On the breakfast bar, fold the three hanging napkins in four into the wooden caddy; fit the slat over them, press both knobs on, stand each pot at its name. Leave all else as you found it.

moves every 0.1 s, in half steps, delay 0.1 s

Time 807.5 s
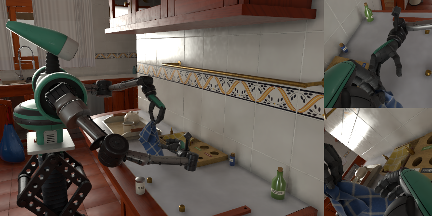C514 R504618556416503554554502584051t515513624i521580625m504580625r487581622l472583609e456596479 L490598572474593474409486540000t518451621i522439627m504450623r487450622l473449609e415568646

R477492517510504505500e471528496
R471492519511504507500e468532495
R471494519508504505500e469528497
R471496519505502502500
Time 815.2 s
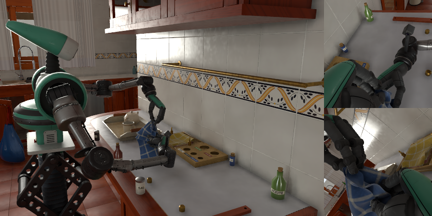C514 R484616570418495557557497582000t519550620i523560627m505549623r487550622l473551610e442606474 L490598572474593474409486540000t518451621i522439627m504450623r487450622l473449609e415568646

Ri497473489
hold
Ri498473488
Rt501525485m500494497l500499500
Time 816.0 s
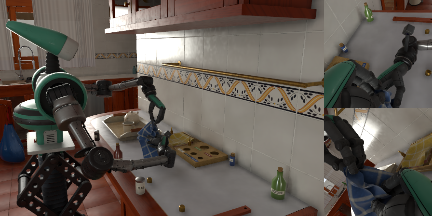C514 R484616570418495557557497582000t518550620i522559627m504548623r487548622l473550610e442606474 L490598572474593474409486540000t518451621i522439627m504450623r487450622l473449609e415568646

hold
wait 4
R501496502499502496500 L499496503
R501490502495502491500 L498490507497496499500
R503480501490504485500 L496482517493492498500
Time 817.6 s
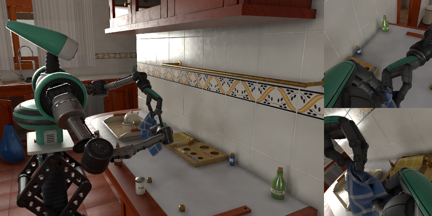C514 R486605572429532563565495576000t519550620i522559627m504548623r487547622l473550610e446594463 L488588581486588455403497525000t518451621i522439627m504450623r487450622l473449609e406569658

R506466511487510477500e513462482 L492478531489486493500
R505464513486508475500 L492476531488486492500
R504464516485508476500 L491476533488486492500
R501464519485510476500 L492478535486484492500
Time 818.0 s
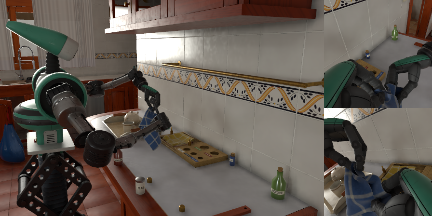C514 R488598574440550563568491573000t519550620i522559627m504548623r487547622l473550610e449586460 L487583587496585447401504515000t518451621i522439627m504450623r487450622l473449609e399571663

R502462523485510476500 L492478535486484490500
R501462525486510475500 L492480535488484490500
R502464527486510475500 L494482536488486490500
R502466527486510475500 L494484536488486490500
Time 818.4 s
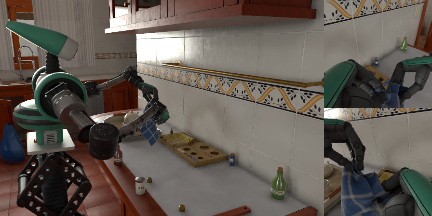C514 R489591579454566560571486569000t519550620i522559627m504548623r487547622l473550610e453579460 L486579594508579439401512502000t518451621i522439627m504450623r487450622l473449609e390573668

R502466529486510475500 L494486536488486490500
R503466531487510477500 L495488538488488490500i498527488
R505468530487512477500 L497490537487490488500
R506472532485512478500 L499492537489490487500
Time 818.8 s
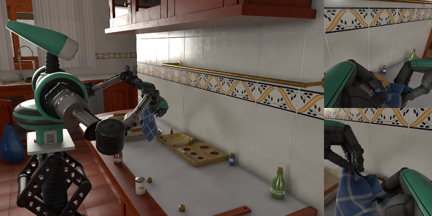C514 R490585585471578556573480565000t519550620i522560627m504548623r487547622l473550610e458578465 L485575602520572434402519491000t518451620i522439627m504450623r487450622l473449609e382575672

R508472533487512477500 L499492539489490489500e464502511
R509472535486512475500 L502494540491490488500m501506497e466500511
R507472536486512475500 L502496540491492488500
R508474540486512475500 L505496541491492488500
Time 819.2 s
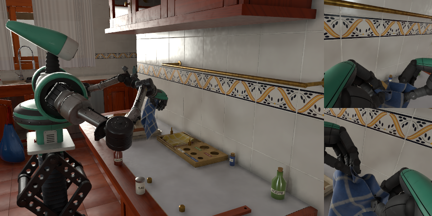C514 R492579591489586549575474561000t519550620i522560627m504548623r487547622l473550610e464578475 L486574609531565430405527483000t518451620i522439627m504450623r487450622l473449609e375576674

R511476541487514477500 L505496543491490488500
R512476543489514476500 L507498542493490486500
R511478541489512476500 L507500542493492488500
R508482533491510482500 L507500531495494491500
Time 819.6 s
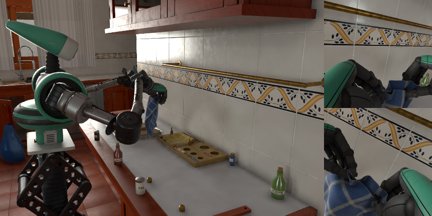C514 R495575599509591541575467557000t519550620i522559627m504548623r487547622l473550610e470577488 L487573618541557429409534475000t519451620i522439627m505450623r487450622l473449609e369577675

R505488519493506488500 L505500519496496495500
R503496507 L501500508499498496500
hold
L499498498
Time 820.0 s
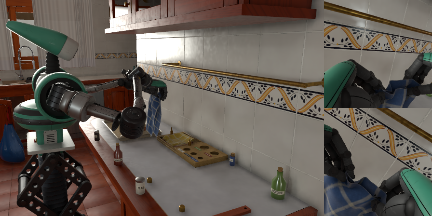C514 R497572604519591536575463555000t519550620i522559627m504548623r487547622l473550610e473575496 L488573623546553429412537471000t519451620i522439627m505450623r487450622l473449609e367578675

hold
hold
hold
R500498500
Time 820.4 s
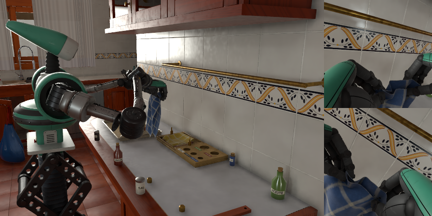C514 R497572604519591536575463555000t519550620i522559627m504548623r487547622l473550610e473575496 L488573623546553429412538471000t519451620i522439627m505450623r487450622l473449609e367578675

hold
hold
hold
hold
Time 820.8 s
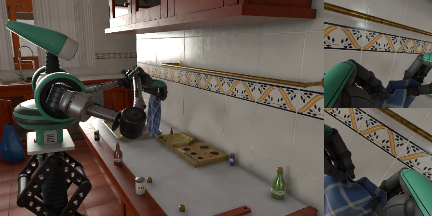C514 R497572604519591536575463555000t519550620i522559627m504548623r487547622l473550610e473575496 L488573623546553429412538471000t519451620i522439627m505450623r487450622l473449609e367578675

hold
hold
hold
hold
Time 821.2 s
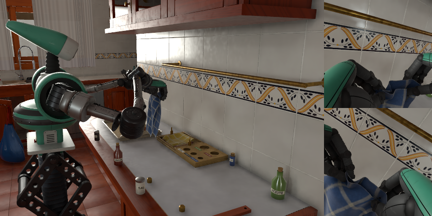C514 R497572604519591536575463555000t519550620i522559627m504548623r487547622l473550610e473575496 L488573623546553429412538471000t519451620i522439627m505450623r487450622l473449609e367578675

hold
R499502498503500503500 L499500498501500502500
R497508497505498509500 L500498496504502505500
R496516495510492515500 L502498493505506509500
R495520493513490523500 L501498491509508512500
R495522491515488529500 L501498491509510512500
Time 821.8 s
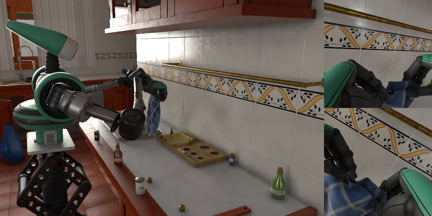C514 R496574604513591540575465556000t519550620i522559627m504548623r487547622l473550610e472577494 L488573622543556429410535474000t519451620i522439627m505450623r487450622l473449609e368578675

R493522492517488528500e486512463 L500498489511510513500
R495522491516488526500e486512467 L500498489511510513500
R493522494516490526500 L498498490511510511500
R494520496517490528500 L499498492511510511500
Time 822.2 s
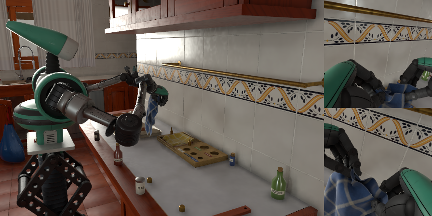C514 R494578603492586550577474559000t519550620i522559627m504548623r487547622l473550610e469580487 L488573620533565431406528482000t519451620i522439627m505450623r487450622l473449609e373575675

R494520496515490529500 L501498491511510511500
R495518493514490527500 L501498491511510511500
R494518496514490525500 L501500491511512511500
R494516496514490525500 L501498491511512511500
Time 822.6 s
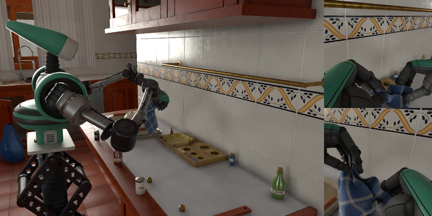C514 R492582602472577557577482562000t518550620i522559627m504548623r487547622l473550610e466584483 L488573619522572434403522491000t519451620i522439627m505450623r487450622l473449609e378573674

R495514498514492525500 L500498489511510511500
R495514498514492527500 L501498491511510511500
R494516500514494527500 L500498489512512510500
R492514501514494527500t502525485 L501500491512512510500
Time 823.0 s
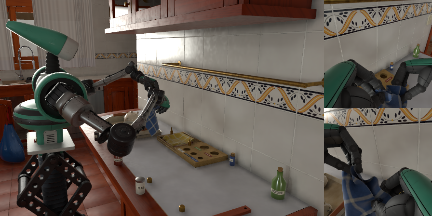C514 R491585602455564562575490565000t518550620i522559627m504548623r487547622l473550610e463588482 L488573617511578438401514500000t519451621i522439627m505450623r487450622l473449609e383570673

R492514501512496527500 L500498489512512508500
R491514503512496527500 L500498489512512508500
R491514505513498529500 L499498492512514508500
R489514506513498529500 L501498491514514508500
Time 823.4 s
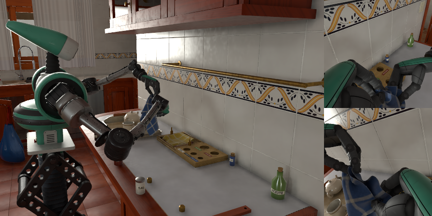C514 R489587602442547566574498567000t518551620i522560627m504548623r487547622l473550610e461592482 L487573615500583445401507510000t519451621i522439627m505450623r487450622l473449609e389567670

R491514505513500529500 L501500491514514508500
R489514506514500531500 L500500489513514506500
R489514506512502532500 L498500490511516507500
R488512509512502532500 L498498490513516506500
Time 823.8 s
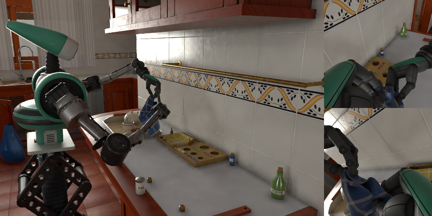C514 R486589603433527569573507568000t518551620i522560627m504548623r487547622l473550610e457598484 L487573614490588453402500520000t519451621i522439627m505450623r487450622l473449609e395564668

R488510509513502534500 L501498491513516506500
R489510511513502534500 L501498491513516506500
R489508511512502532500 L500500489513516506500
R490506508509502524500 L499500492510512505500
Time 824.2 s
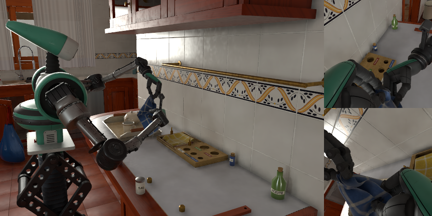C514 R484591605430504571571519568000t518551620i522560627m504548623r487547622l473550610e453603486 L487574612481591463405493531000t519451621i522439627m505450623r487450622l473449609e400561664

R493504505506502515500 L500500496505508502500
R496502501503502507500 L499498498503504501500
hold
hold
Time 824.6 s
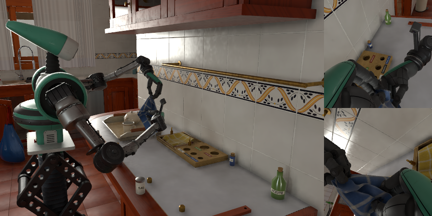C514 R483592607431492572569524568000t518551620i522560627m504548623r487547622l473550610e450606487 L487574611477592469408489537000t519451621i521439627m505450623r487450622l473449609e403559662

hold
hold
hold
hold
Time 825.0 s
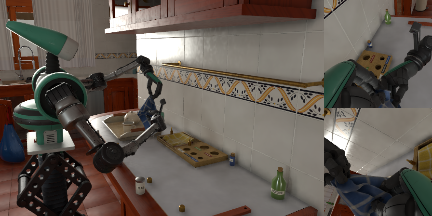C514 R483592607431492572569524568000t518551620i522560627m504548623r487547622l473550610e450606487 L487574611477592469408489537000t519451621i521439627m505450623r487450622l473449609e403559662

hold
hold
hold
hold
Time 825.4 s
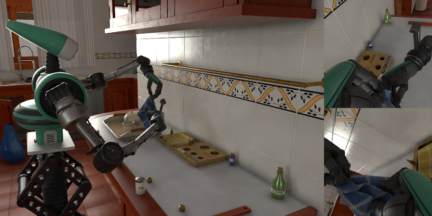C514 R483592607431492572569524568000t518551620i522560627m504548623r487547622l473550610e450606487 L487574611477592469408489537000t519451621i521439627m505450623r487450622l473449609e403559662

hold
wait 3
Rt502524485
Rt499509494i498485493m500505500r499509501l498506501
Rt497483503i499505498m500517502r499523501l498521501
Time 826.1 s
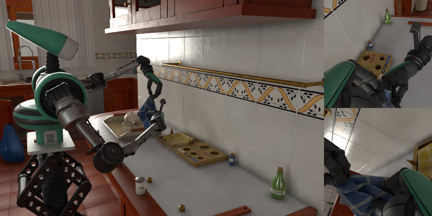C514 R483592607431492572569524568000t518550620i522560627m504548623r487547622l473550610e450606487 L487574611477592469408489537000t519451621i521439627m505450623r487450622l473449609e403559662

Rt497466504i499517498m500528502r499527501l500525500
Rt497462505i500519499m500525502r500522499l501520499
Rt499476502i500515500m500516501r501511499l501509499
Rt500492500i500505500m500506500r501505499l501507499
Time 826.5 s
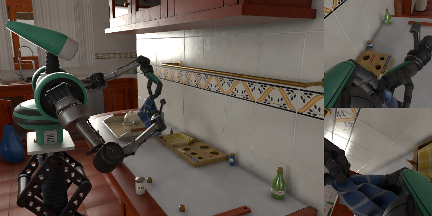C514 R483592607431492572569524568042t515518625i521576625m504575625r486576622l472575610e450606487 L487574611477592469408489537000t519451621i521439627m505450623r487450622l473449609e403559662

Rm500501500
Rt500501500
hold
hold
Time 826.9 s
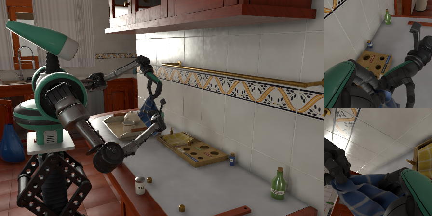C514 R483592607431492572569524568048t515515624i521579625m504578625r487579622l473580609e450606487 L487574611477592469408489537000t519451621i521439627m505450623r487450622l473449609e403559662

hold
hold
hold
hold
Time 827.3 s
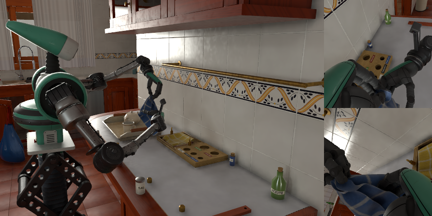C514 R483592607431492572569524568048t515515625i521578625m504578625r487579622l473580609e450606487 L487574611477592469408489537000t519451621i521439627m505450623r487450622l473449609e403559662

hold
hold
hold
hold
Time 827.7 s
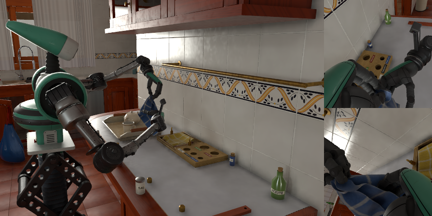C514 R483592607431492572569524568048t515515625i521578625m504578625r487579622l473580609e450606487 L487574611477592469408489537000t519451621i521439627m505450623r487450622l473449609e403559662

hold
hold
hold
hold
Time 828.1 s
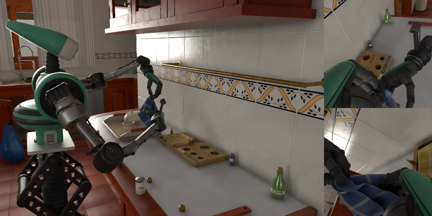C514 R483592607431492572569524568048t515515625i521578625m504578625r487579622l473580609e450606487 L487574611477592469408489537000t519451621i521439627m505450623r487450622l473449609e403559662

hold
R500498500497504499500
R499498498497508499500m500501500r500501500l500501500
R499498496495516498500e501484470
R498500494495524498500t500499500i500501500l500501500
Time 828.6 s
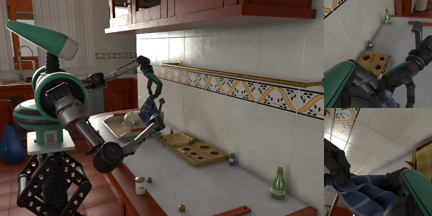C514 R483591607434493575572525565048t515515625i521578625m504578625r487579622l472581609e450606485 L487574611477592469408489537000t519451621i521439627m505450623r487450622l473449609e403559662

R496498495494528496500l500501500
R496500495492530496500m500501500r500501500l500501500
R496498495492528496500t500499500
R494498496494526496500t500499500i500501500m500501500l500501500
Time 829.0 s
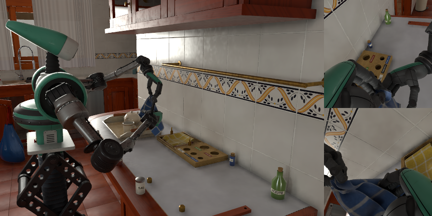C514 R483592606451499587584526548050t515514625i521579625m504579625r487580622l472582609e451600477 L487574611477592469408489537000t519451621i521439627m505450623r487450622l473449609e403559662

R493496498494526496500
R495496498495528498500t500499500i500501500m500501500r500501500l500501500
R499498496495530498500
R499500496492530496500t500499500i500501500m500501500r500501500l500501500e442560532
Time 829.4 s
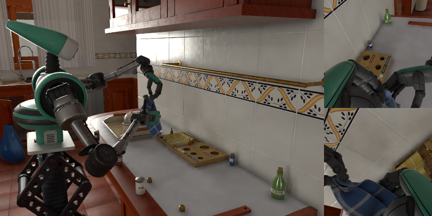C514 R482591606468504595592525530051t515514625i521580625m504580625r487581622l472583609e446604476 L487574611477592469408489537000t519451621i521439627m505450623r487450622l473449609e403559662

R499498498492530496500
R499498498492530496500
R499500498495522498500
R497500499497514499500
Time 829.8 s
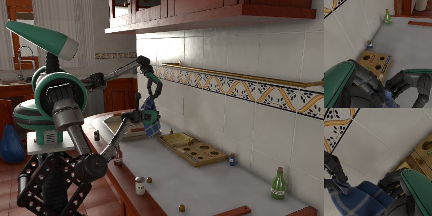C514 R483591605489509599597524509053t515513625i521581625m504581625r487581622l472584609e434616483 L487574611477592469408489537000t519451621i521439627m505450623r487450622l473449609e403559662

R500500500
hold
hold
L500500500
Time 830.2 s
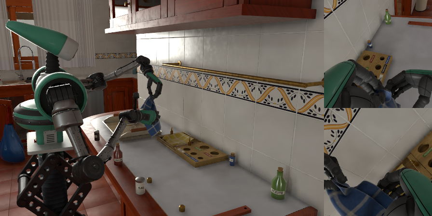C514 R483592605493510599597524505053t515513625i521581625m504581625r487581622l472584609e431618486 L487574611477592469408489537000t519451621i521439627m505450623r487450622l473449609e403559662

hold
hold
hold
hold
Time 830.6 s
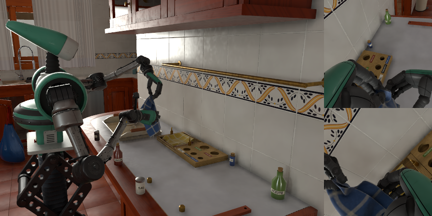C514 R483592605493510599597524505053t515513625i521581625m504581625r487581622l472584609e431618486 L487574611477592469408489537000t519451621i521439627m505450623r487450622l473449609e403559662

hold
hold
hold
hold
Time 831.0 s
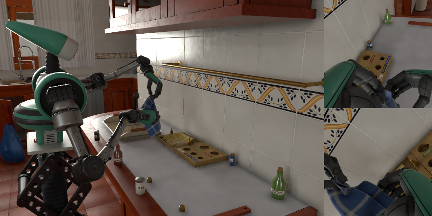C514 R483592605493510599597524505053t515513625i521581625m504581625r487581622l472584609e431618486 L487574611477592469408489537000t519451621i521439627m505450623r487450622l473449609e403559662

hold
hold
hold
hold
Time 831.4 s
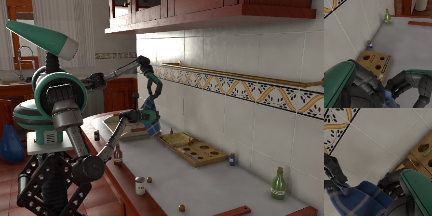C514 R483592605493510599597524505053t515513625i521581625m504581625r487581622l472584609e431618486 L487574611477592469408489537000t519451621i521439627m505450623r487450622l473449609e403559662

hold
hold
hold
hold
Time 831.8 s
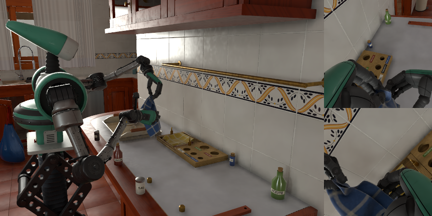C514 R483592605493510599597524505053t515513625i521581625m504581625r487581622l472584609e431618486 L487574611477592469408489537000t519451621i521439627m505450623r487450622l473449609e403559662

hold
Rt500504500i500496500m500496500r500496500l500496500
Rt500510500i500490500m500491500r500490500l500491500
Rt500512500i500488500m500488500r500488500l500488500
Rt500502500i500499500m500499500r500495500l500494500
